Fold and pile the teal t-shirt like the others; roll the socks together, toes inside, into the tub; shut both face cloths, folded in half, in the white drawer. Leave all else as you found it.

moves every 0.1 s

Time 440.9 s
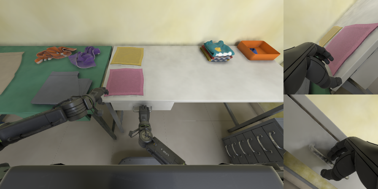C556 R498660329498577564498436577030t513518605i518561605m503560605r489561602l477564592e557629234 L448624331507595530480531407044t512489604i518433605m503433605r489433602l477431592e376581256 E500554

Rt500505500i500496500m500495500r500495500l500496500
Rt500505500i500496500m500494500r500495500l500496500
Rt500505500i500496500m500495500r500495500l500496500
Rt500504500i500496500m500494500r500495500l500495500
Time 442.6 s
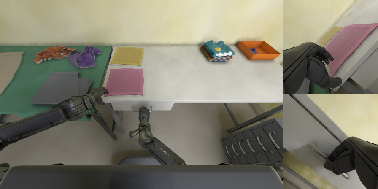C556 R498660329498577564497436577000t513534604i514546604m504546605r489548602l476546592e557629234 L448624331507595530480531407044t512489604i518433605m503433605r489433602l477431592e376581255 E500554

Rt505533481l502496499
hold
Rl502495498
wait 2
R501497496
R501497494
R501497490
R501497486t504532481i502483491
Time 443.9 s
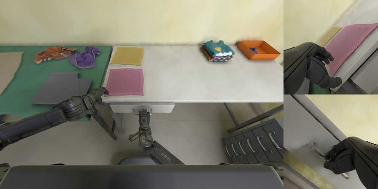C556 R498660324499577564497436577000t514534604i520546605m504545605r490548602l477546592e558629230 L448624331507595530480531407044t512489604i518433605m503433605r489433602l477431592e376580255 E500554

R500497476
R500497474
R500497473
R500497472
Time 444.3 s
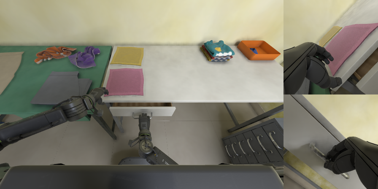C556 R498660316499577564497436577000t513534604i519546605m504546605r489548602l477546593e559628225 L448624331507595530480531407044t512489604i518433605m503433605r489433602l477431592e376580255 E500554

R500497472
R500497471
R500497471e508496485
R500497470
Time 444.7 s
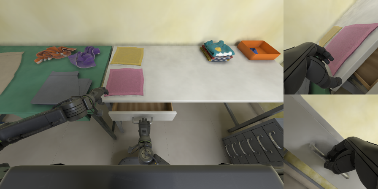C556 R498660308499577564497436577000t513534604i519546605m504546605r489548602l477546593e561627220 L448624331507595530480531407044t512489604i518433605m503433605r489433602l477431592e376580255 E500554

R500497471
R500497471
R500497472
R500497472
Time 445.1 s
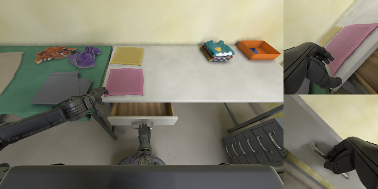C556 R498660300499577564497436577000t513534604i519546605m504546605r489548602l477546593e563626215 L448624331507595530480531407044t512489604i518433605m503433605r489433602l477431592e376580255 E500554

R500497474
R500497475
R500497477
R500497478
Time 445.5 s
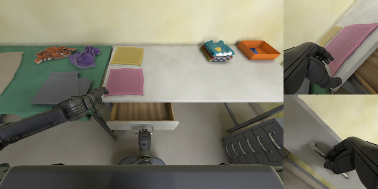C556 R498660293499577564497436577000t513534604i519546605m504546605r489548602l477546593e565624211 L448624331507595530480531407044t512489604i518433605m503433605r489433602l477431592e376580255 E500554

R500497480
R500497482
R500497485500500501500t503531482l502495498
R500497488
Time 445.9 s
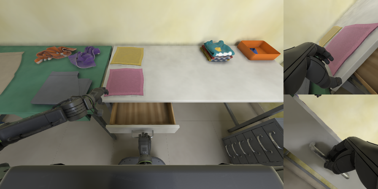C556 R498660288499577564497436577000t513534604i519546605m504546605r489548602l477546593e565623209 L448624331507595530480531407044t512489604i518433605m503433605r489433602l477431592e376580255 E500554

R500497491
Rl502494498
hold
hold
hold
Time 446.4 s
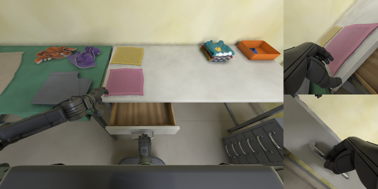C556 R498660287499577564497436577000t513534604i519546605m504546605r490548602l477546592e566623208 L448624331507595530480531407044t512489604i518433605m503433605r489433602l477431592e376580256 E500554

Re504502508
Re508504515
Re510505519
R500497494
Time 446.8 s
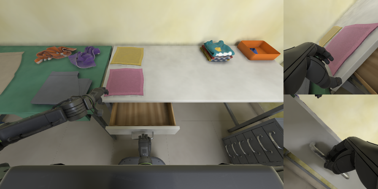C556 R498660287499577564497436577000t513534604i519546605m504545605r490548602l477546592e568624212 L448624331507595530480531407044t512489604i518433605m503433605r489433602l477431592e376580256 E500554

R500497492
R500497488
R500497485
R500497482499500501500
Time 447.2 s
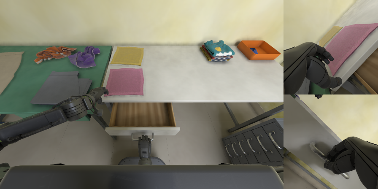C556 R498660285499577564497436577000t513534604i519546605m504545605r490548602l477546592e569624213 L448623331507595530480531407044t512489604i518433605m503433605r489433602l477431592e376580255 E500554

R500497480t504531482i497484492l503494497
R500497478
R500498477499500502500
R500497477
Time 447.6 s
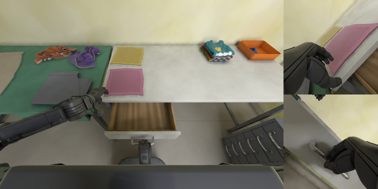C556 R498660280499577563496437577000t514534604i520546605m504545605r490548602l477545592e570622210 L448623331507595530480531407044t512489604i518433605m503433605r489433602l477431592e376580255 E500554

R500497477
R500498477499500501500
R500498479
R500498480499499501500e502494488
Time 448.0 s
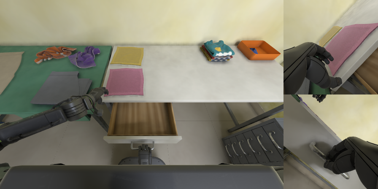C556 R498660273498578562496438578000t514534604i520546605m504545605r490548602l477545592e571621207 L448623331507595530480531407044t512489604i518433605m503433605r489433602l477431592e376580256 E500554

R500498482
R500498485
R500498488
R500498491
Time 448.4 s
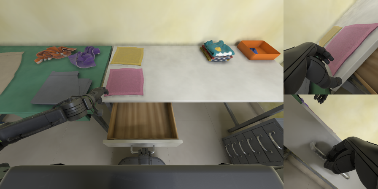C556 R498660269498579562495438578000t514534604i520546605m504545605r490548602l477545592e571620204 L448623331507595530480531407044t512489604i518433605m503433605r489433602l477431592e376580256 E500554

hold
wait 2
Rt502528485r500497499l503496498 Lt500498500i500501500m500501500r500501500l500501500
Rt501513495i498493497m500496498r500499500l501498499 Lt500496500i500502500r500502500l500502500
Rt500499500i500501500m500501500r500501500l500501500 Lt501490499i500505499m500502499
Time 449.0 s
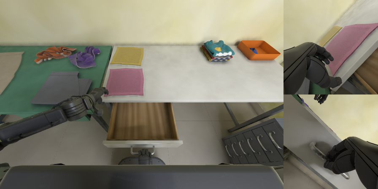C556 R498660268498579562495438578000t514534604i519547605m504545605r489548602l477545591e571619204 L448623331507595530480531407042t513487604i518433605m503433605r489433602l477432592e376580256 E500554

Rt500499500 Lt500497500i500501500m500501500
Rt500498500i501501500m500501500r500502500l500502500 Lt500502500i500501500m500501500
Rt500498499i500501499m500501499r500502500l500503500
Rt500497499i500502499m500503499r500504499l500504500 Lm500501500
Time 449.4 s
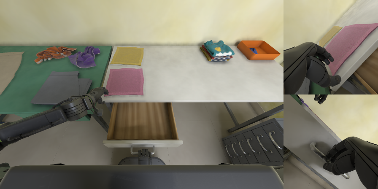C556 R498660268497579562496438579005t514532604i520550605m504549606r489551602l477547592e571619204 L448623331507595530480531407038t513485604i518435605m503434605r489434602l477433592e376581256 E500554

Rt500490500i500509499m500510499r500509500l500511500
R501498499t499485501i500516500m500515499r500509500l500512500
R501497499t499485501i498517500m500516499r500513500l500515500
R502494499500499500500i498508500m500509499r500507500l500511500
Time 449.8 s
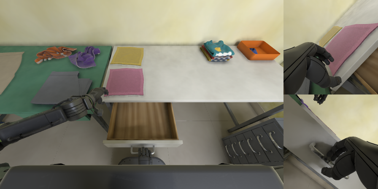C556 R498659268497579562496438578032t513519605i520564605m504563605r489561602l477560592e571619204 L448623331507595530480531407039t513487604i518436605m503435605r489434602l477433592e376581256 E500554

R502489498500497500500i498501500m500503500
R502484497500495500500r500501500
R503479496500494500500t500499500
R504477497500493500500
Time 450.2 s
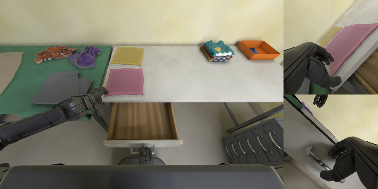C556 R498655267495579561492438578039t513514605i518565605m504566605r489565602l477567592e575618204 L448623331507595530480531407039t513487604i518436605m503435605r489434602l477433592e376581256 E500554

R505476499500492501500
R507475501501490501500
R510473503502487501500
R513472505502485501500
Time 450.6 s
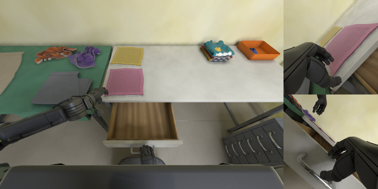C556 R500647267488579561484438577039t513514605i518565605m504566605r489565602l477567592e582615204 L448623331507595530480531407039t513487604i518436605m503435605r489434602l477433592e376581256 E500554

R514471507503485501500
R514472509502487501500
R512473511502490501500
R510476517
